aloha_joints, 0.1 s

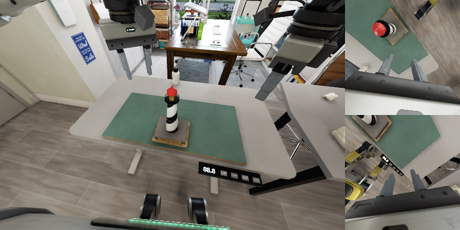R joints 125 53 -102 114 -65 96 7, 371 -211 291, 1 0 -100, 80 -61 0, 43. L joints 108 34 -85 98 -72 103 -86, 423 123 298, 0 0 -100, -47 88 0, 48. Torso joints 333. Base. Head 4 49. Camera 118 6 469, 65 4 -75, 7 -100 0
[1.891, 0.591, -1.476, 1.702, -1.264, 1.799, -1.493, 0.44, 2.174, 0.932, -1.779, 1.991, -1.138, 1.680, 0.126, 0.39, 0.333, 0.000, 0.000, 0.000, 0.068, 0.855]

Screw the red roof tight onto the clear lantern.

[1.903, 0.693, -1.500, 1.718, -1.269, 1.812, -1.581, 0.44, 2.174, 0.932, -1.779, 1.990, -1.137, 1.681, 0.125, 0.39, 0.333, 0.000, 0.000, 0.000, 0.069, 0.853]
